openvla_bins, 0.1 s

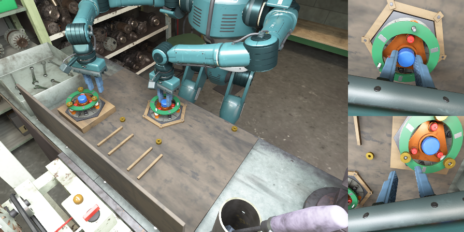R -294 -107 826, 0 70 71, -95 -22 22, 33. L -36 -58 871, -1 71 71, -78 -45 44, 30. Base. Camera 650, 0 -70 -71

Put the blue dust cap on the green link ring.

128 128 128 128 128 128 76 128 128 128 128 128 128 93 128 128 128
